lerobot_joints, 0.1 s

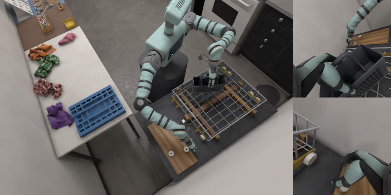R joints 41 80 -45 81 87 -48 58, 562 -483 938, 10 28 -96, 91 -42 -3, 45, tips 13 10 105, 20 68 105, 6 68 105. L joints 96 25 -54 97 100 -96 69, 430 -122 1154, 0 0 -100, -62 78 0, 72, tips 12 3 105, 20 -84 106, 6 -81 105. Torso joints 279. Base. Camera 529 -771 2101, -34 30 -89, 79 61 -10
{"right_j1.pos": 41.2, "right_j2.pos": 79.6, "right_j3.pos": -44.6, "right_j4.pos": 80.7, "right_j5.pos": 87.2, "right_j6.pos": -47.8, "right_j7.pos": 58.1, "right_grip.pos": 56, "right_thumb_x.pos": 12.9, "right_thumb_y.pos": 10.2, "right_thumb_z.pos": 104.6, "right_index_x.pos": 19.9, "right_index_y.pos": 68.1, "right_index_z.pos": 105.1, "right_middle_x.pos": 5.6, "right_middle_y.pos": 68.5, "right_middle_z.pos": 105.5, "left_j1.pos": 95.9, "left_j2.pos": 24.6, "left_j3.pos": -53.9, "left_j4.pos": 96.8, "left_j5.pos": 100.4, "left_j6.pos": -96.0, "left_j7.pos": 68.6, "left_grip.pos": 90, "left_thumb_x.pos": 11.9, "left_thumb_y.pos": 2.8, "left_thumb_z.pos": 104.6, "left_index_x.pos": 19.7, "left_index_y.pos": -83.7, "left_index_z.pos": 106.0, "left_middle_x.pos": 5.5, "left_middle_y.pos": -80.6, "left_middle_z.pos": 105.5, "t1.pos": 278.7, "forward.pos": 0.0, "left.pos": 0.0, "turn_left.pos": 0.0}

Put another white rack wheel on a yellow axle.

{"right_j1.pos": 44.8, "right_j2.pos": 79.5, "right_j3.pos": -47.2, "right_j4.pos": 82.0, "right_j5.pos": 81.6, "right_j6.pos": -55.7, "right_j7.pos": 62.2, "right_grip.pos": 57, "right_thumb_x.pos": 12.6, "right_thumb_y.pos": 10.0, "right_thumb_z.pos": 104.5, "right_index_x.pos": 19.6, "right_index_y.pos": 68.0, "right_index_z.pos": 105.1, "right_middle_x.pos": 5.6, "right_middle_y.pos": 68.5, "right_middle_z.pos": 105.4, "left_j1.pos": 95.9, "left_j2.pos": 24.6, "left_j3.pos": -53.8, "left_j4.pos": 96.8, "left_j5.pos": 100.5, "left_j6.pos": -96.0, "left_j7.pos": 68.6, "left_grip.pos": 71, "left_thumb_x.pos": 12.3, "left_thumb_y.pos": -15.0, "left_thumb_z.pos": 105.6, "left_index_x.pos": 18.8, "left_index_y.pos": -78.8, "left_index_z.pos": 107.0, "left_middle_x.pos": 5.6, "left_middle_y.pos": -72.2, "left_middle_z.pos": 105.1, "t1.pos": 278.8, "forward.pos": 0.0, "left.pos": 0.0, "turn_left.pos": 0.0}
